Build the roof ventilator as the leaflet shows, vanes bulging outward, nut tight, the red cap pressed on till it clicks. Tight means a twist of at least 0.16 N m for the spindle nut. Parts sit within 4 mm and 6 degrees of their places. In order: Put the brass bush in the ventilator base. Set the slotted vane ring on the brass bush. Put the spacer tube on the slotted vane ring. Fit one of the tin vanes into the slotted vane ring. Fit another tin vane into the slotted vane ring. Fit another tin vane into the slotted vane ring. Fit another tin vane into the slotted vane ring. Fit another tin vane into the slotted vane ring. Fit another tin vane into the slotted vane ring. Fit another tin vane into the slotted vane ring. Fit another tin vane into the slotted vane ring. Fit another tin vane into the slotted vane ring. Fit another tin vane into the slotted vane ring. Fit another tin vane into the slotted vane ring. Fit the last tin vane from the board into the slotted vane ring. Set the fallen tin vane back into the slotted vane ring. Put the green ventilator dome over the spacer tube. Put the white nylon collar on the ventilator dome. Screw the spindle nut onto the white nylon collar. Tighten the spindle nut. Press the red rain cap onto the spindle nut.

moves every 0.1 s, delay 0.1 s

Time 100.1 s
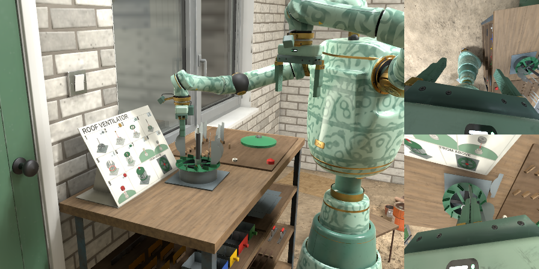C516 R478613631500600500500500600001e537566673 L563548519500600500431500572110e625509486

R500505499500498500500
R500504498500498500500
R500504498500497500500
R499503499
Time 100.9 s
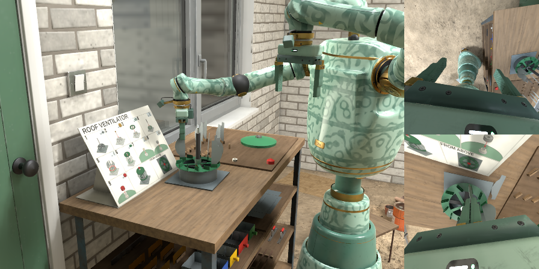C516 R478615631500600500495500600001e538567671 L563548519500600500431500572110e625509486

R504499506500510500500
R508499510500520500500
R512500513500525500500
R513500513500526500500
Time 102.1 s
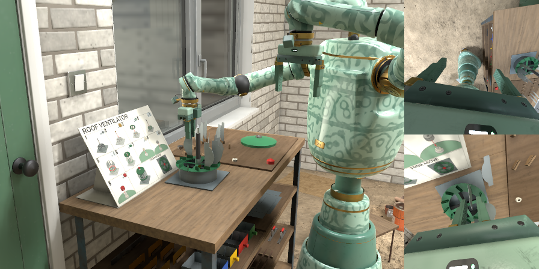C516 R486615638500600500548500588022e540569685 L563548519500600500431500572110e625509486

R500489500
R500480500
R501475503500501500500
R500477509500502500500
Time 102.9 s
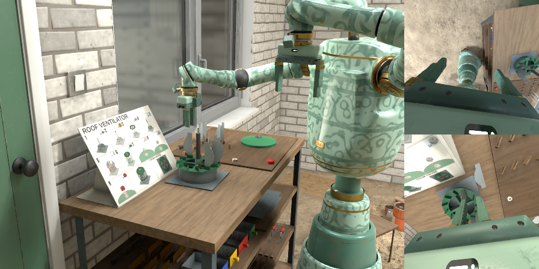C516 R484607652500600500557500582022e542564695 L563548519500600500431500572110e625509486

R496509561500512500500
R496509560501512500500
R496510561501512500500
R496510560500512500500
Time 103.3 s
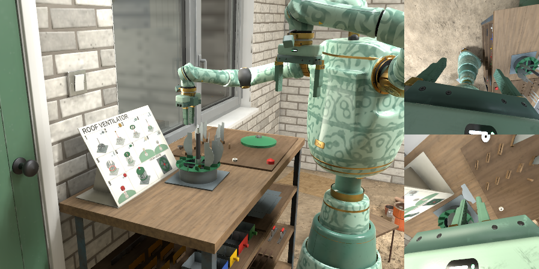C516 R482611677500600500570500571022e548564707 L563548519500600500431500572110e626509486

R496510560500512500500
R496511560500513500500
R496510558500512500500
R496509553501511500500
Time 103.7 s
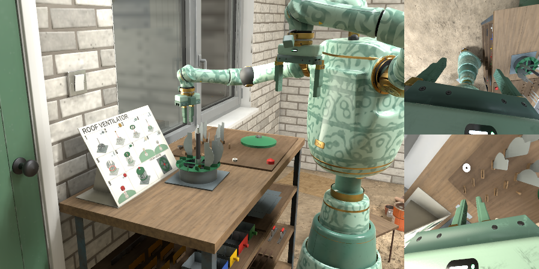C516 R481615699500600500581500559022e551564713 L563548519500600500431500572110e626509486

R500508540501508501500
R503508525501505501500
R503505512
hold
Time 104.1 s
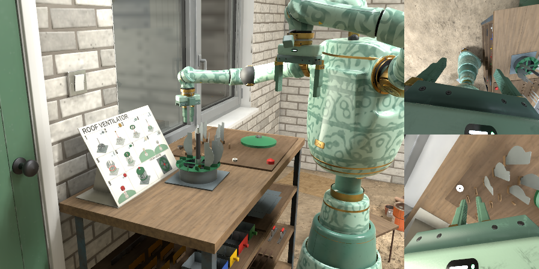C516 R481619714500600500586500551022e553563715 L563548519500600500431500572110e625509486

R500500500500500500500
hold
hold
R509500504
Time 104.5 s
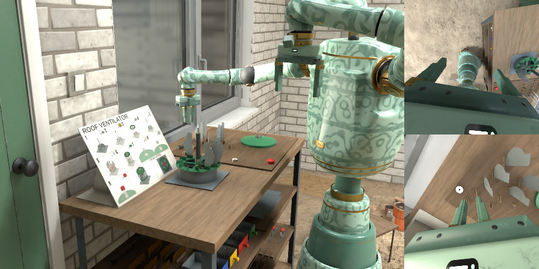C516 R481619714500600500586500551022e553563715 L563548519500600500431500572110e625509486

R517501509
R522503513
R521507513
R517513510
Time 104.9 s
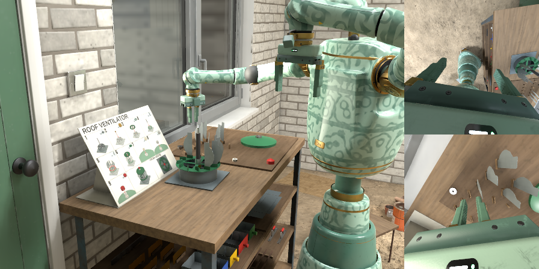C516 R487620718500600501586500551022e559563721 L563548519500600500431500572110e625509486

R510518506
R505519502
R502516501
R501512500
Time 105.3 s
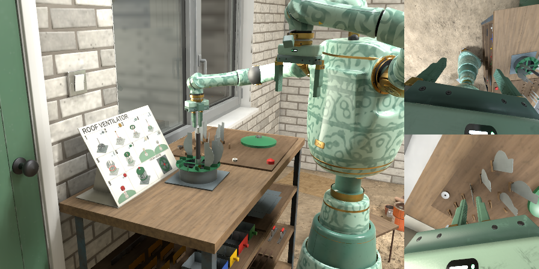C516 R491628720500600500586500550022e563564725 L563548519500600500431500572110e625509486

R500508500500500500478
hold
hold
hold
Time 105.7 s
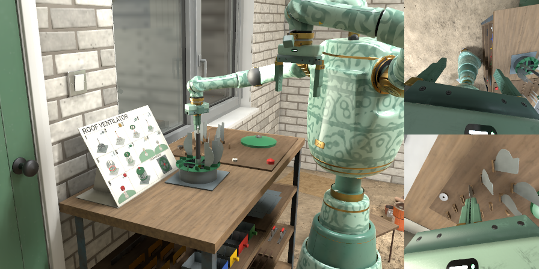C516 R491631720500600500586500550001e563566724 L563548519500600500431500572110e625509486

R501498500
R501491500
R500483499
R499476495500499501500
R497475488501496501500
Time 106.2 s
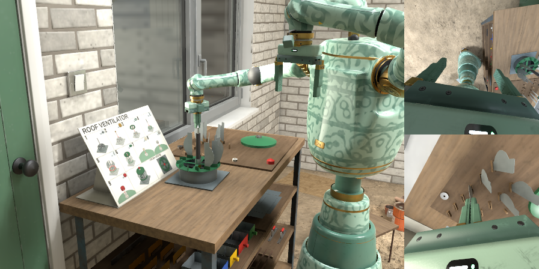C516 R491626720500600500586500551001e563563725 L563548519500600500431500572110e625509486

R493478470502490501500
R489483451502483501500
R487485440503479502500
R487484436502479502500
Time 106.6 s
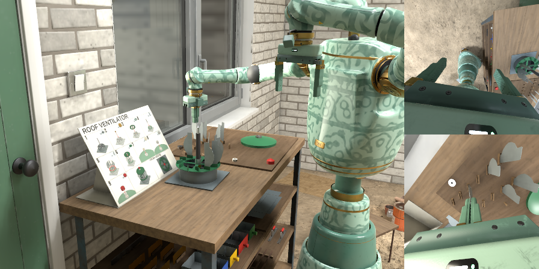C516 R488617705498600503576500565001e558564720 L563548519500600500431500572110e625509486

R486484435502478503500
R485485436503478504500
R485485435503479505500
R486485434503479506500
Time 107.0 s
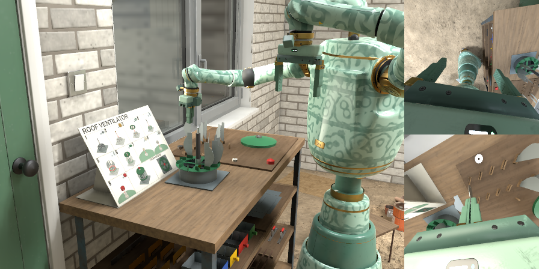C516 R481611678491599506552500586001e549566707 L563548519500600500431500572110e625509486

R484486434504479509500
R482486435504480512500
R483488436503480513500
R487491440501480509500
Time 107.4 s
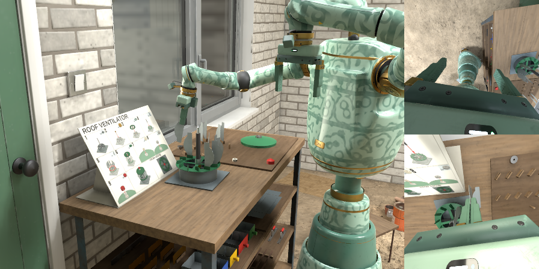C516 R474605651476597507524499597001e541567691 L563548519500600500431500572110e625509486

R501497450499481492500
R515503464498484477500
R517511479499490477500
R512516491499495485500
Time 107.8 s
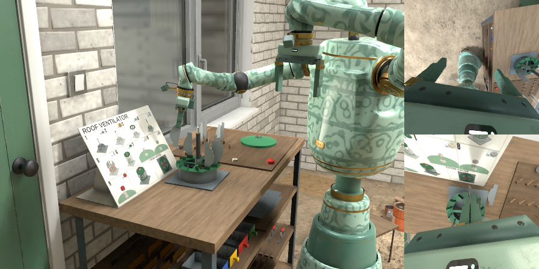C516 R475604633486599501501499600001e537565678 L563548519500600500431500572110e625509486

R507512498499499493500
R503505501500500498500
hold
hold
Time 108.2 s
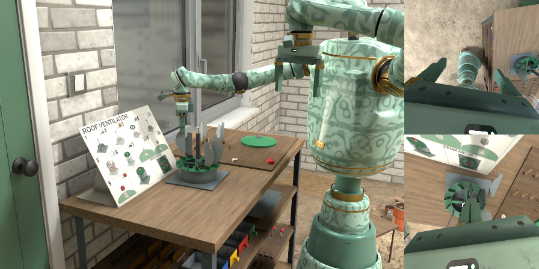C516 R478609631500600500497500600001e537565672 L563548519500600500431500572110e625509486

hold
R499501501500498500500
R498503501500497500500
R499504501
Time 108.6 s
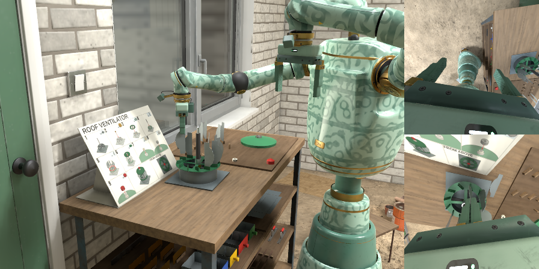C516 R478609631500600500496500600001e537565672 L563548519500600500431500572110e625509486

R500504500500499500500
R500505500
R500505500
R500505500
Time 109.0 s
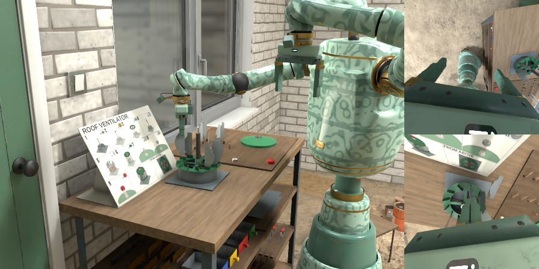C516 R478611631500600500494500600001e537565671 L563548519500600500431500572110e625509486

R500504500
R501505500500499500500
R501505499500497500500
R500505499500497500500
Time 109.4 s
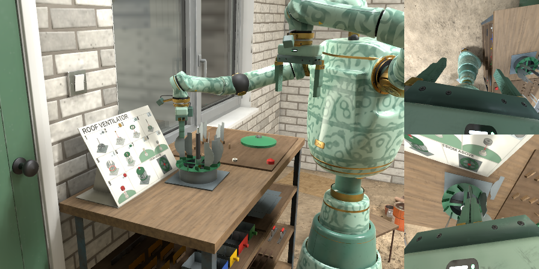C516 R478614631500600500493500600001e537567671 L563548519500600500431500572110e625509486

R499504499500498500500
hold
R500500500500499501500
hold
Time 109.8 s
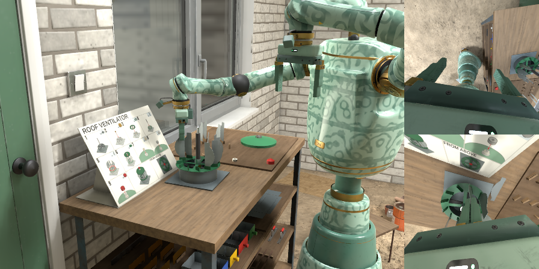C516 R477615630501600500490500599001e537567670 L563548519500600500431500572110e625509486

hold
hold
R503500506500510500500
R507500511500520500500
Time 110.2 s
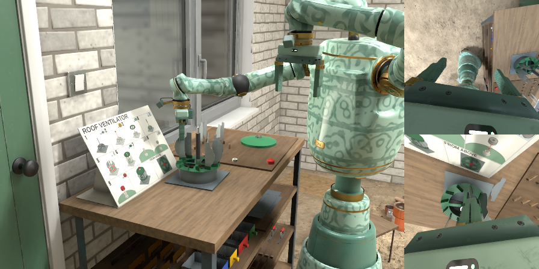C516 R477615630500600500490500600001e538567671 L563548519500600500431500572110e625509486

R511500514500525501500
R512499514500526501500
R512499511500524500500
R509499508501519500500
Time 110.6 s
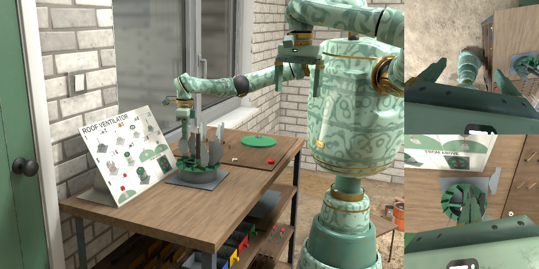C516 R482615635500600499526501597001e539569681 L563548519500600500431500572110e625509486

R507500505501513500500
R505500504501508500521
R503500503501504500500
hold
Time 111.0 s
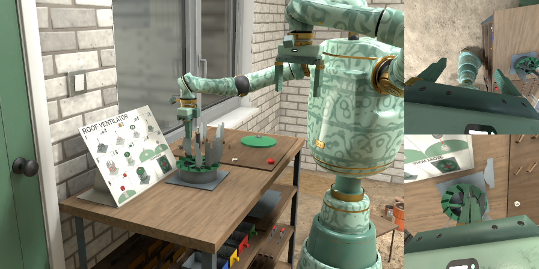C516 R484616637500600500542500591012e540570683 L563548519500600500431500572110e625509486

R500499500500500500500
R500498499
R500489500
R501480501
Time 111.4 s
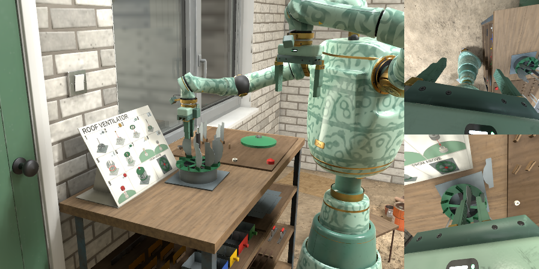C516 R484615637500600500543500590022e540569683 L563548519500600500431500572110e625509486

R501474504500502500500
R501475510500503501500
R503484527501507502500
R507495544502512502500
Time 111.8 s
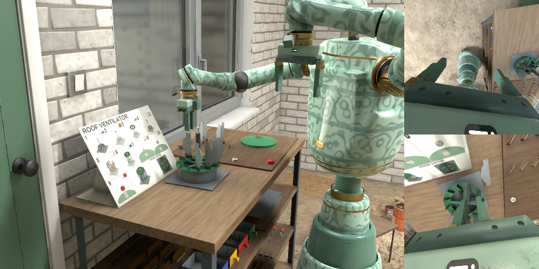C516 R485606639499600500545500590022e539565686 L563548519500600500431500572110e625509486

R512503556501514501500
R515507559500514500500
R518510560500513499500
R519512559500513499500
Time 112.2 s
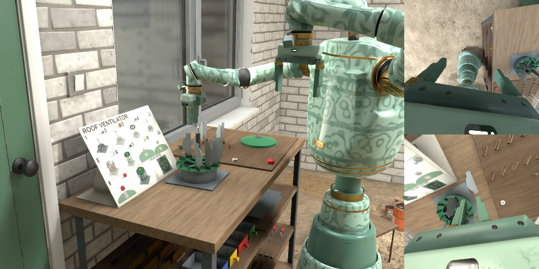C516 R490607663497600502562500578022e549564709 L563548519500600500431500572110e625509486

R519513560499513499500
R519512559499512499500
R520512559499512499500
R520513559499512499500
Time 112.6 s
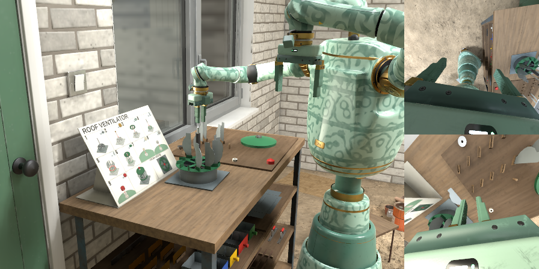C516 R496611685498600501574500567022e559562722 L563548519500600500431500572110e626509486

R518512557499512499500
R516510553500511499500
R514509539500508500500
R512508525500504500500
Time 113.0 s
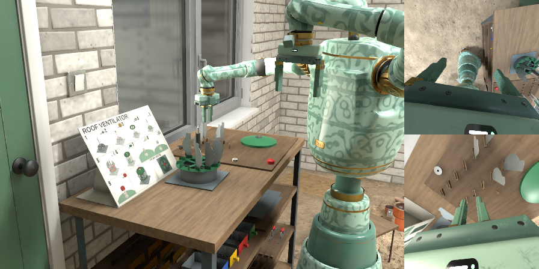C516 R504617708500600500584500554022e572554734 L563548519500600500431500572110e626509486

R507505511
R503501503500501500500
R501500500
hold
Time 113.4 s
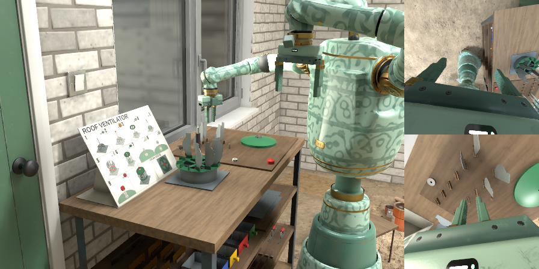C516 R507619715500600500586500550022e575551736 L563548519500600500431500572110e626509486

R501500501
R508500504
R516501509
R522503512
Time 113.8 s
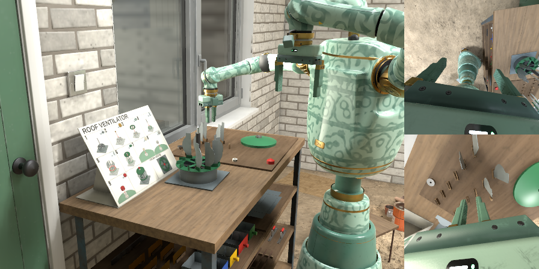C516 R508619716500600500587500550022e576550737 L563548519500600500431500572110e625509486

R523506512
R518512510
R510518506
R504519502
